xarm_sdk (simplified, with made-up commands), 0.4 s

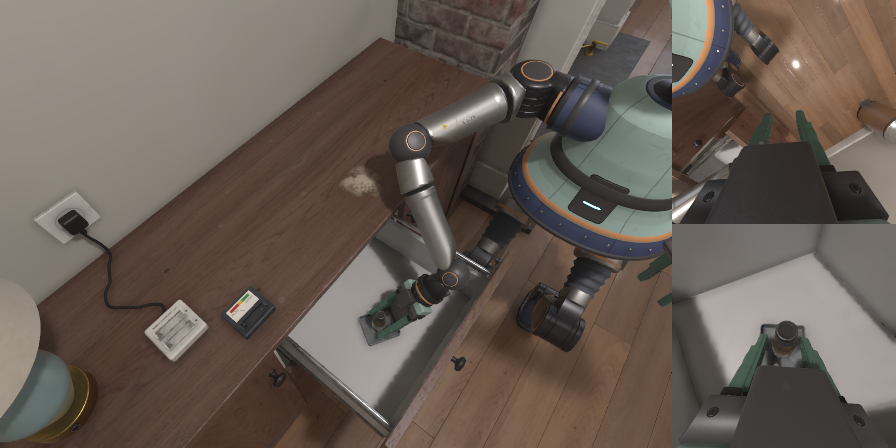R 557 -242 34, 57 -39 -73, -57 -83 0, 48. L 330 125 347, 0 1 -100, 58 82 0, 35. Camera 842 -100 932, -41 -38 -83, -63 78 -4
right.set_servo_cartesian([557.3, -242.4, 34.4, -179.8, -43.3, -34.6])
right.set_gripper_position(508)
left.set_servo_cartesian([330.0, 125.0, 346.7, 179.7, -0.3, 144.9])
left.set_gripper_position(367)

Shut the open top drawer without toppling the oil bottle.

right.set_servo_cartesian([546.9, -235.1, 60.6, -179.7, -43.1, -34.6])
left.set_servo_cartesian([329.9, 125.0, 346.7, 179.7, -0.3, 144.9])
left.set_gripper_position(373)
